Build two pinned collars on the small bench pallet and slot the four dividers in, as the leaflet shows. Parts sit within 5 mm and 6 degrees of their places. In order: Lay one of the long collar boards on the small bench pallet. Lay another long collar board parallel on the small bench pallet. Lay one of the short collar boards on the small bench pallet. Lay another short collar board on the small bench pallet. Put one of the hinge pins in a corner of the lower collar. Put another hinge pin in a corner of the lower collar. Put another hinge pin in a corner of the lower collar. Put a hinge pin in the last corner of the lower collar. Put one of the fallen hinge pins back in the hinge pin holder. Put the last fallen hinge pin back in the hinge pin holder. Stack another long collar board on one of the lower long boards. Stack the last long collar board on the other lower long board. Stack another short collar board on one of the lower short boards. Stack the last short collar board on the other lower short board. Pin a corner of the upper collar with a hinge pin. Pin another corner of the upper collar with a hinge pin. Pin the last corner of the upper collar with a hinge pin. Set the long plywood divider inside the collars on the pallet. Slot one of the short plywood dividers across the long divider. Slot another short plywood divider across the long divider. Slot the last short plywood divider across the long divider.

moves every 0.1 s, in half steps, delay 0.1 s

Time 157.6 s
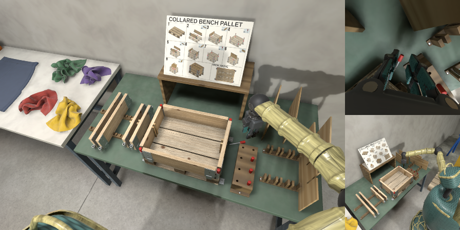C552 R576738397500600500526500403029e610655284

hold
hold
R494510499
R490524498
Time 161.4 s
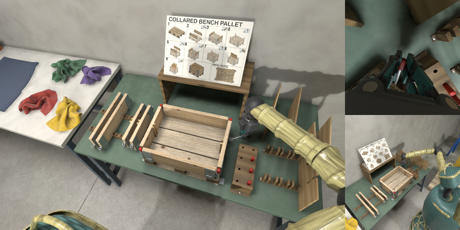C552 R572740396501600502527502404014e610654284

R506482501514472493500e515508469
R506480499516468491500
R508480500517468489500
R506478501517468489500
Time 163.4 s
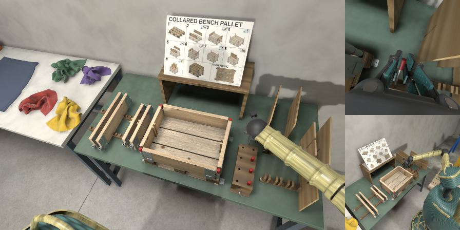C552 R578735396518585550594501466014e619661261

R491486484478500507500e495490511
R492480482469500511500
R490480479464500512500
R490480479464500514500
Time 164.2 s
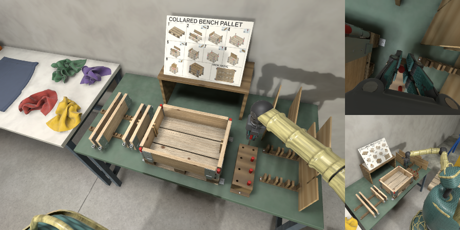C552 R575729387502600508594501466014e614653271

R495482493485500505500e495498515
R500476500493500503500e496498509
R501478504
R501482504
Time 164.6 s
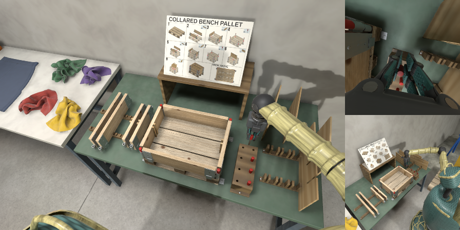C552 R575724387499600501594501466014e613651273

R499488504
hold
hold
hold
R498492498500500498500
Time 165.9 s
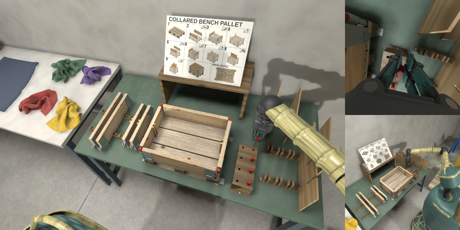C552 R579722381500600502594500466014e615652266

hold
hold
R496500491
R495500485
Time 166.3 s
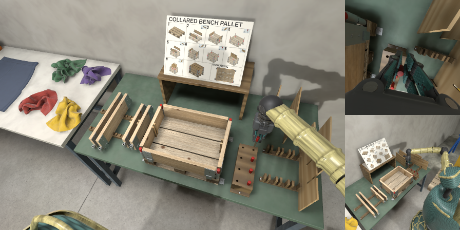C552 R579722381500600502594500466014e615652265

R496504483e507512485
R495508485500500502500
R496516491
R498516498
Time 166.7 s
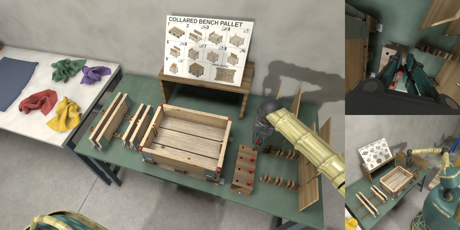C552 R579724377500600502594501466014e617655263

R498516500
R498518500
R498524500
R500530500
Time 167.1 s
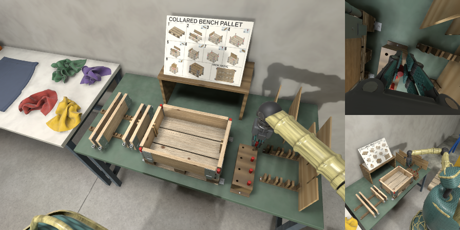C552 R578729377500600502594501466014e617655264

R500532500
R498532500
R498530500e503514503
R498526500
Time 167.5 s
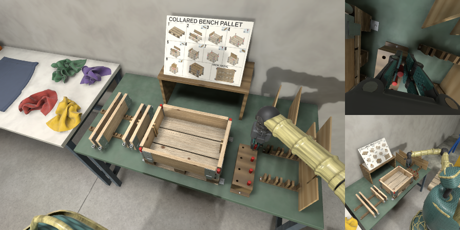C552 R578736378500600502594501466014e617658264

R500518500
R498510500
hold
hold
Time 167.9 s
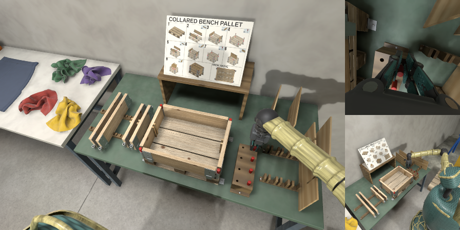C552 R578739378500600502594501466014e617659265

hold
R498500498500500500512
hold
hold
hold
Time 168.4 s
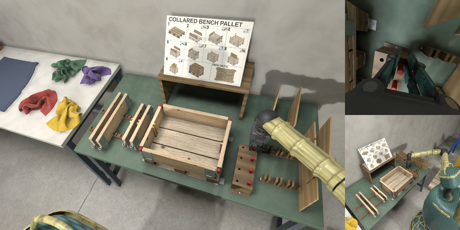C552 R578739377500600502594501466026e617659265

hold
hold
R500488500
R500474502
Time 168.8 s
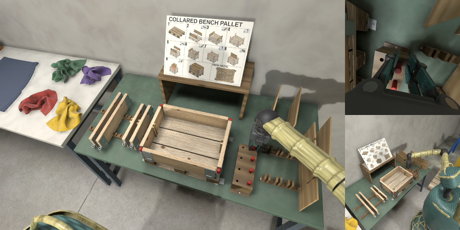C552 R578739377500600502594501466026e617658264

R498452502
R498432500e498484491
R498414500e496480491
R500410500e494474492
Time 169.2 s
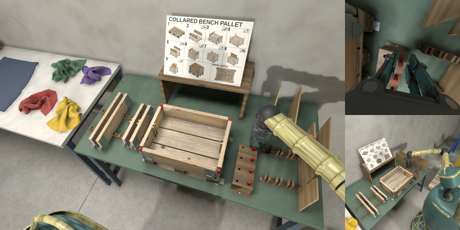C552 R578725377499600502594501466026e617655263

R500418502e493474494
R498430502e495480497
R498450500
R500466500
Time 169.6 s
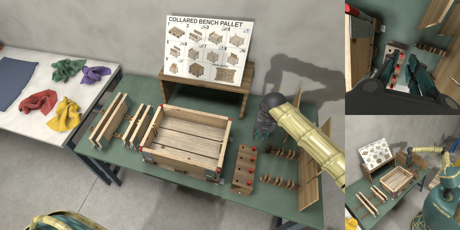C552 R578711377499600502594501466026e616650262

R500480500
R500490500
hold
hold
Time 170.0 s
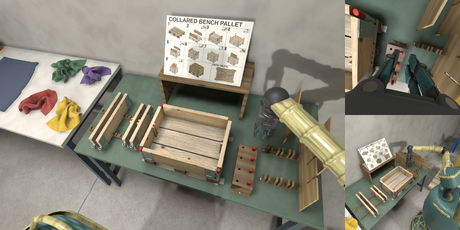C552 R579707377499600502594501466026e615649262

hold
B500500505
B500500519
R495498503 B500500537
B500500551
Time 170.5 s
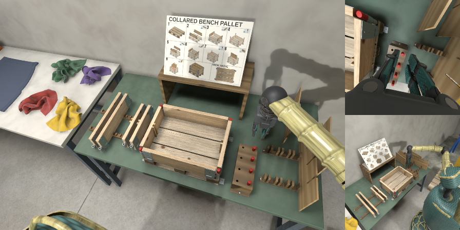C552 R573707382499600502595501469026e613649272

R493500505 B500500556
B500500552
B500500539
R502498498 B500500519
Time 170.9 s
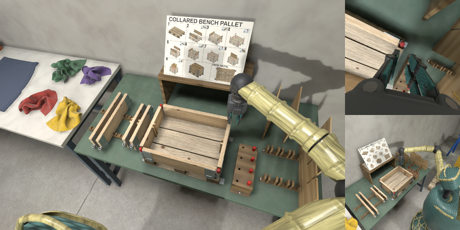C552 R547707402499600502599501484026e605649297

R503498497
R503498495
hold
hold
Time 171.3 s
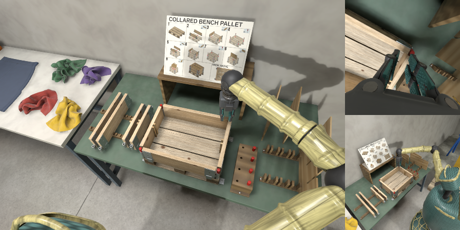C552 R545707404499600502599501486026e605649298

hold
hold
R487498503500500500508
R470498508
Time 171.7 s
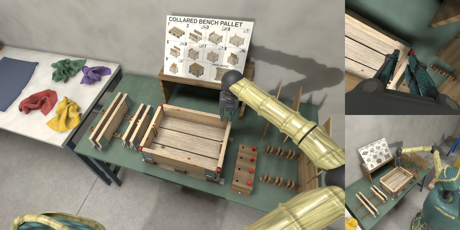C552 R544707404499600502599501486026e604649299

R442498514500502500500
R419498521500504500500e462472549
R402496525500504500500e453470561
R393496529500504500500e446468566
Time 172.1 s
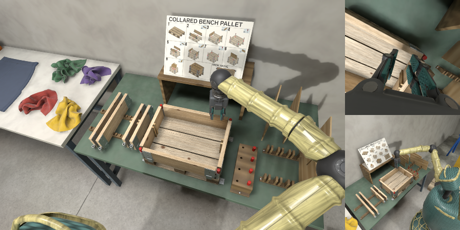C552 R525706409499600501599501484034e597643308

R391496529500504500500e440466566
R391498529500504500500e436468566
R389496528e432470565
R391496529500504500500e431474562
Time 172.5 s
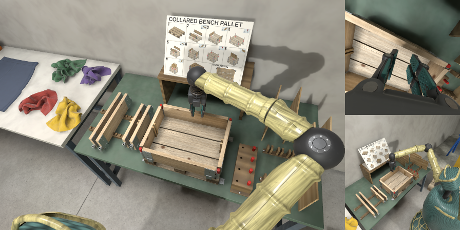C552 R505706414500600501598500482034e583636323

R391496529e426478563
R389496528500504502500e425480561
R391498529500504502500e423482559
R391498529502504500500e420484556
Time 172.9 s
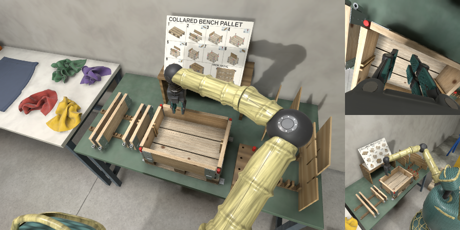C552 R481705420500600500598500478034e566631336

R391496529502504500500e416488553
R391498529e415492551
R393498529500504502500e413494548
R391496529500504500500e407494547
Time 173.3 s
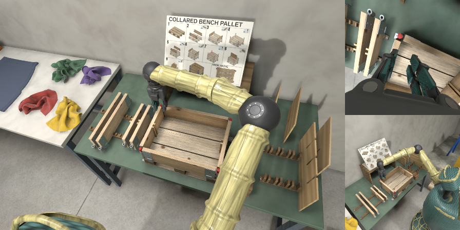C552 R458705426500600500597500476034e547629347

R391496529500504500500e408498543
R391496529502504500500e407502541
R393498529502504500500e406506536
R393498529502504500500e402508533
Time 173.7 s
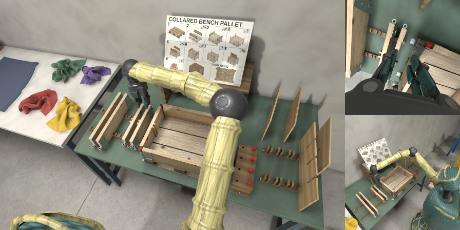C552 R434704433500600500596500473034e526629356

R391498529502504500500e399510531
R391498529500504502500e395514528
R393498529500504502500e394520525
R393496529502504500500e393522521
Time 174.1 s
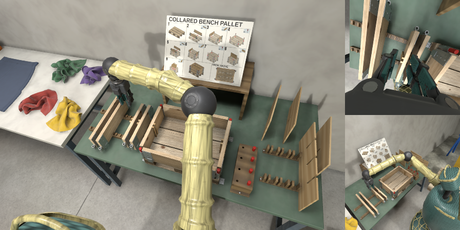C552 R408704440500600499595500470034e503633362

R391496529502504500500e387526518
R393498529502504500500e387530511
R404498526e393532509
R419498523502502500500e407530504
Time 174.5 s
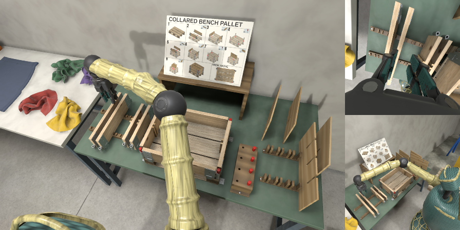C552 R389703445500600499595500467034e479639365

R441496517502502500500e428524500
R460500512502502500500
R480500506
R489498502
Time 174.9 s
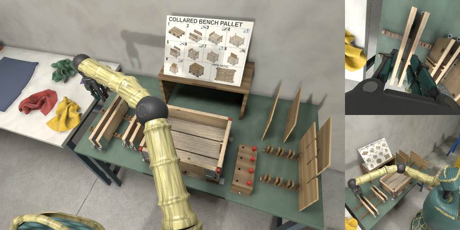C552 R379703447500600500594500466034e467643365

R496498501
hold
hold
hold
R500512498
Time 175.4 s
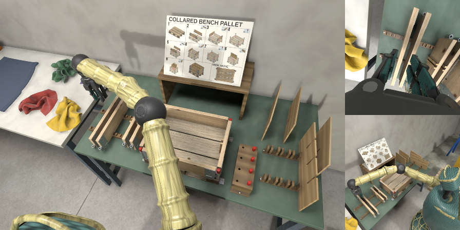C552 R378703447500600500594500466034e466643365

R500528498
R503556497
R503576497e513528515
R501586494e515534516
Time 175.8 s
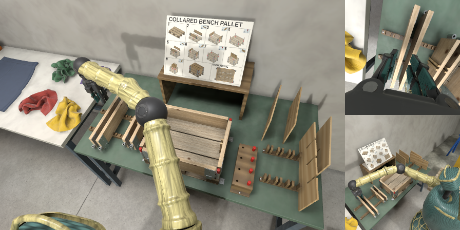C552 R379714447500600500594500466034e468647367

R501582496e509534516
R501570496e506528512
R500558498e502524509
R498548498e501520506
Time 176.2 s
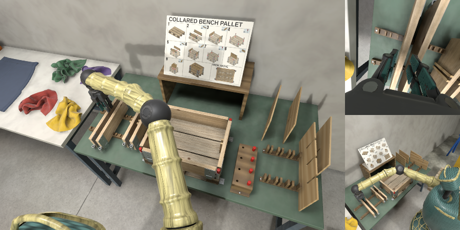C552 R379728446500600500594500466034e469653369

R498540498e498520508
R500524500
R500512500
hold
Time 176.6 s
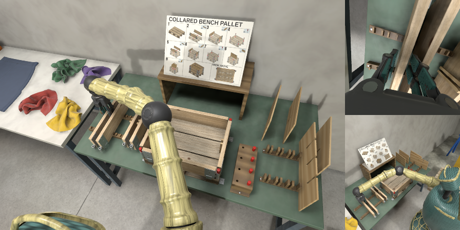C552 R379735446500600500594500466034e470656370

hold
R500500500500500500466
hold
hold
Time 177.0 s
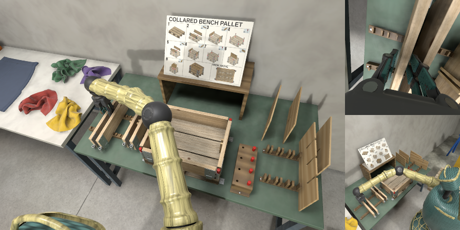C552 R379736446500600500594500466022e469656370

hold
hold
hold
R500486500
R500470500
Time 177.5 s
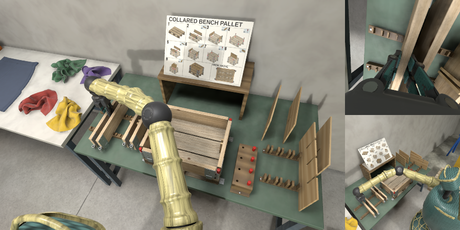C552 R379735446500600500594500466018e469656370

R500442498
R500416498e500466490
R500404500e498466489
R500406500
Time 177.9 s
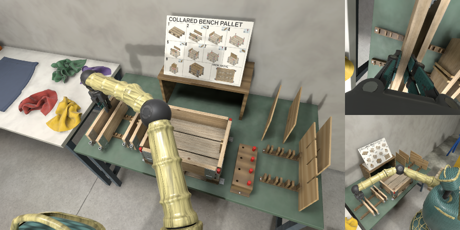C552 R379720446500600500594500466018e470649368

R504408499
R513408499500496500500
R534418493500486500500e531462491
R558432490500476500500e559464495
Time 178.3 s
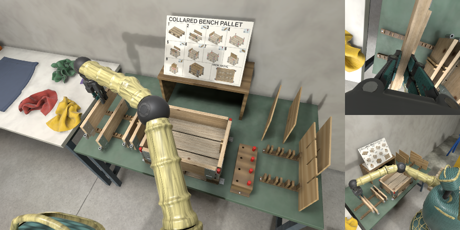C552 R382702445500600501596500471018e472640365

R583446488498466500500e588466493
R598454485498460500500e602468492
R602460482498458500500e607472491
R600462484498460502500e601478488
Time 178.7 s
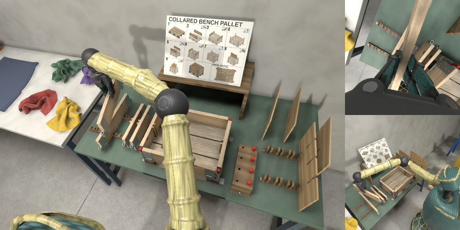C552 R401692443500600501600500499018e492633363

R589466485498464500500e587484487
R576474488498470500500
R561484491498476500500
R555492492498478500500
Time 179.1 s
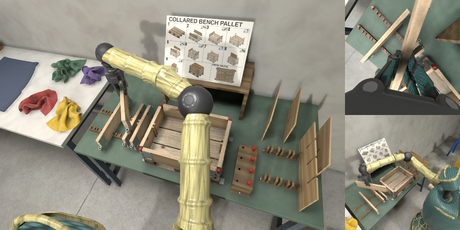C552 R418687440499600500597500523018e509630361

R566496488498472500500e564502490
R581496485500466500500e581506487
R598496483500462500500e592510482
R609496481498458500500e598512475
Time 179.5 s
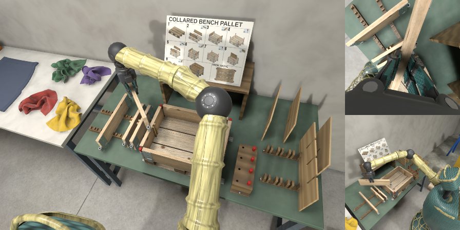C552 R438687437500600501587500550018e526631357

R611496482498456500500e594512472
R608496483498454500500e591514469
R609496481498454500500e589518467
R611496482498456500500e588520464
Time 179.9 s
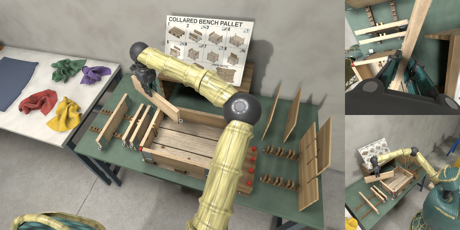C552 R459687434499600501567500574018e546635351

R608496483498456500500e582520463
R600496484500460498500e574518463
R583498486500466498500e558516468
R566496488498474498500e545514473
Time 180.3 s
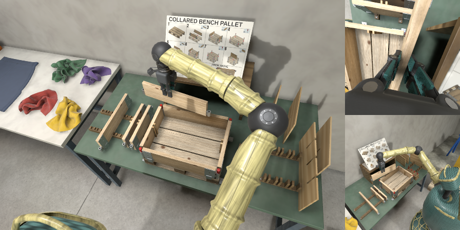C552 R481687431499600501542499591018e563639343

R547496490498482500500
R536496494498490500500
R543496493
R556498490
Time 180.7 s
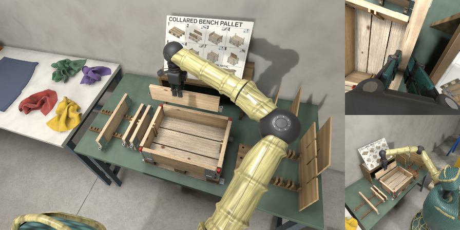C552 R491687429499600500533500594018e569641339

R558510488e538516476
R551526491
R532534495
R511530498
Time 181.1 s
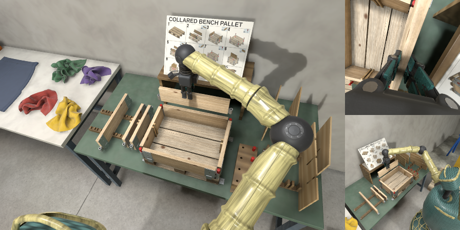C552 R502692428499600500533501594018e577645334

R501518496
R498508498
R500500498
R500498500500500498500
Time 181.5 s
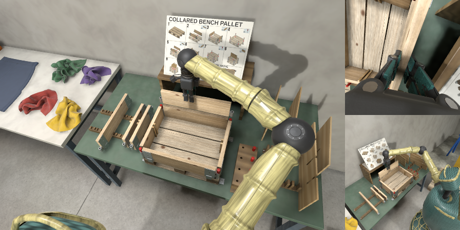C552 R502695427499600500533501594018e578646334

hold
hold
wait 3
R496496499
hold
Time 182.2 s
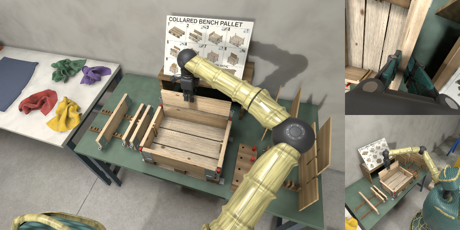C552 R502695428500600500533500594018e577645334

hold
hold
R495496493
R494500488
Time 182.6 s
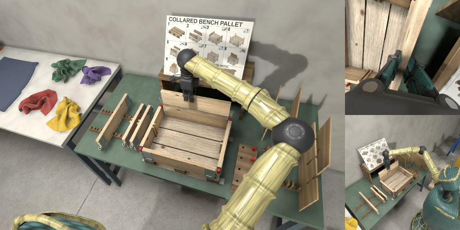C552 R501695427500600500533500594018e577645334

R494504488
R496506491
R497506495
R498504498
